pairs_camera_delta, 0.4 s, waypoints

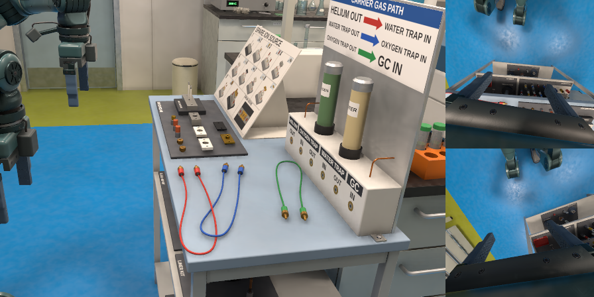R -342 77 732, -5 91 41, -9 -41 91, 110. L -332 -128 1033, -5 91 41, -9 -41 91, 110. Base. Camera 512, 5 -91 -41

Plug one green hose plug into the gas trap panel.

base forward=+7 left=+4 turn_left=+0.6
